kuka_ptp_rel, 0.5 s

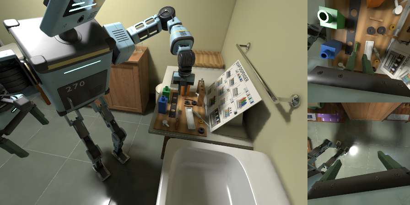R joints 124 70 -69 134 -72 99 -162, 363 -273 296, 10 12 -99, 75 -66 -1, 110. L joints -15 121 26 111 104 -63 -24, 459 396 151, 1 1 -100, 86 51 2, 21. Torso joints 391. Base. Camera 823 -210 657, -54 54 -64, 72 70 -1

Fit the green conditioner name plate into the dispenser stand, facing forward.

L: PTP_REL {A1 -5.40, A2 3.08, A3 0.74, A4 0.06, A5 -0.93, A6 4.88, A7 4.27}
